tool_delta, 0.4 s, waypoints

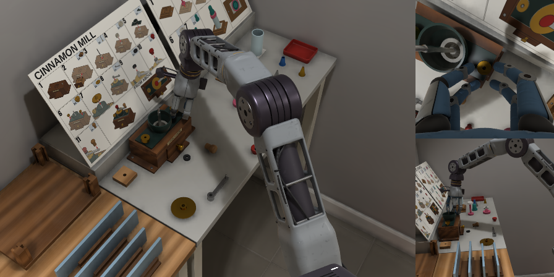R -74 1104 1080, -21 98 2, 10 0 100, 33, tips 19 -25 147, 18 24 147, -18 17 145, -18 -17 145. Camera 1194, 0 75 66, 100 -1 0

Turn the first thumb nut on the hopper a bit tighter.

R510500454500500500498t500502500i500500499m500507501r500495501
